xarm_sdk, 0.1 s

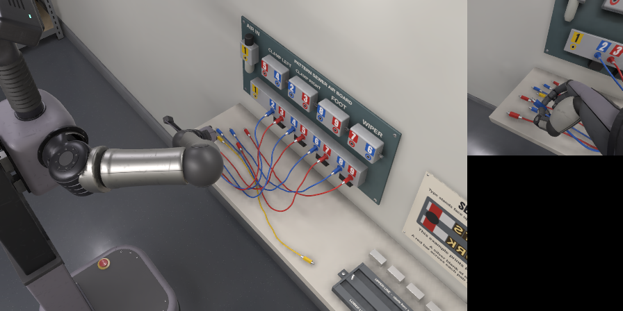R 448 -36 81, 0 55 -83, 100 -7 -5, 1, tips 14 29 91, 15 46 92, 5 38 53, -8 36 48. Base. Camera -62 -953 1269, 36 52 -77, 80 -60 -4
arm.set_servo_cartesian([448.4, -35.8, 81.2, -176.7, -33.2, 84.3])
arm.set_gripper_position(6)
arm.move_thumb(14.4, 28.8, 90.7)
arm.move_index(15.5, 46.4, 92.0)
arm.move_middle(5.5, 37.6, 52.6)
arm.move_ring(-8.3, 36.1, 47.6)
base.move(0.0, 0.0, 0.0)

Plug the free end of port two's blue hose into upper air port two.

arm.set_servo_cartesian([455.8, -47.7, 112.7, -174.1, -32.9, 71.4])
arm.set_gripper_position(0)
arm.move_thumb(16.0, 40.4, 84.8)
arm.move_index(17.4, 36.3, 85.5)
arm.move_middle(5.5, 37.1, 53.4)
arm.move_ring(-8.2, 35.4, 48.2)
